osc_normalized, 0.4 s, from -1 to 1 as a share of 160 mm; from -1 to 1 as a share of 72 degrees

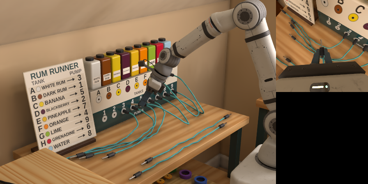R 617 93 154, 41 28 -87, 55 -84 -1, 15. Base. Camera -349 1429 799, 56 -76 -34, -80 -59 -1

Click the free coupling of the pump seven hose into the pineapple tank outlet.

[0.226, -0.624, 0.159, 0.006, -0.003, -0.358, 1.00, 0.000, 0.000, 0.000]
